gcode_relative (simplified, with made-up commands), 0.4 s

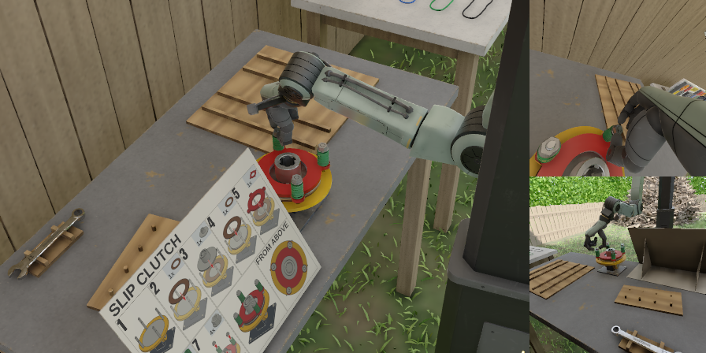R 225 549 143, 0 0 -100, 78 62 0, 12, tips 22 35 128, 23 78 130, 8 53 89, -13 48 79. Base. Camera -866 82 1149, 66 31 -69, 37 -93 -6

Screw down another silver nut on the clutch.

G91 G1 X0.6 Y2.0 Z0.0 A0.1 B0.0 C26.3 S11.6
